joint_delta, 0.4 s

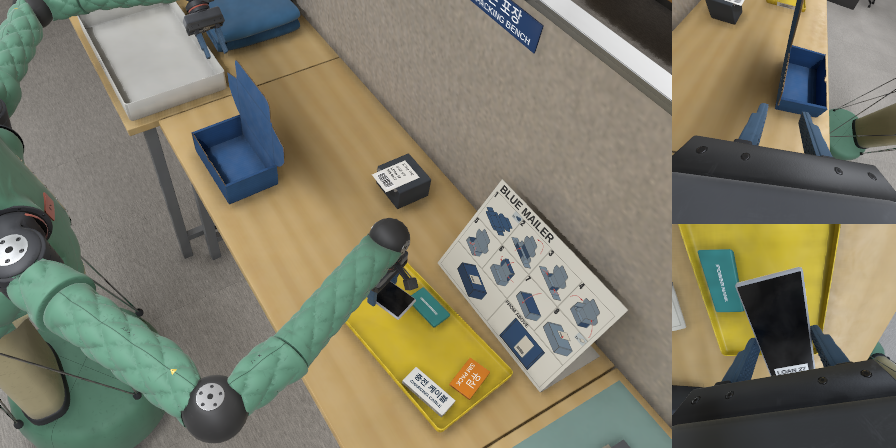R joints 96 68 -95 92 -88 91 -86, 783 -565 122, -1 -1 -100, -94 -34 1, 71. L joints 80 68 -70 103 -48 71 -58, 738 324 238, 0 -79 -62, -100 -1 2, 44. Torso joints 538. Base. Camera 285 -1200 1421, 30 53 -79, 87 -49 1

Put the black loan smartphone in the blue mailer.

R505484496604505497671487 L499500500500500499499500 T501 B500500500
